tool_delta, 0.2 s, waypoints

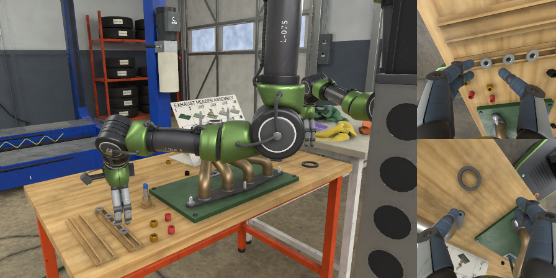R 388 322 1215, 0 100 0, -3 0 -100, 100, tips 0 -59 145, 12 58 147, -12 58 146. L -233 387 726, 0 100 0, -39 0 92, 43, tips 0 30 146, 12 -29 147, -12 -29 147. Base. Camera 453, 0 25 97, 100 1 0

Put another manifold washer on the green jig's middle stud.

R500500500500500500501t500500500i500501500m500500500 L499500504500500500498t500498500i500502500m500502500 B500500500
